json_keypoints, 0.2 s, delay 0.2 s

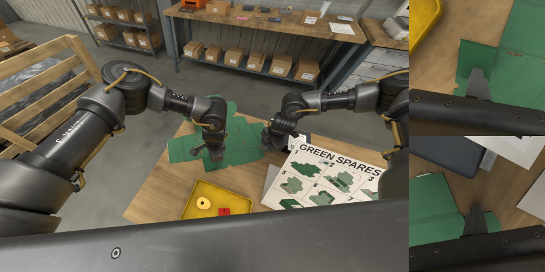R 448 -342 12, 0 -2 -100, -99 -15 0, 0. L 410 -75 44, 0 -5 -100, 99 14 -1, 0. Base. Head -5 55. Camera 122 -6 639, 57 -5 -82, -9 -100 0
{"right": {"points": [447.6, -339.9, 132.1, 457.6, -340.5, 12.2, 437.9, -343.4, 12.2]}, "left": {"points": [409.4, -68.9, 163.5, 419.4, -73.4, 43.6, 399.6, -76.3, 43.7]}, "base": [0.0, 0.0, 0.000], "head": [-0.089, 0.961]}

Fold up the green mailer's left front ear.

{"right": {"points": [447.7, -340.0, 130.0, 457.8, -340.6, 10.1, 438.0, -343.6, 10.1]}, "left": {"points": [409.8, -73.2, 141.2, 421.2, -80.1, 21.6, 401.0, -83.1, 21.5]}, "head": [-0.088, 0.960]}
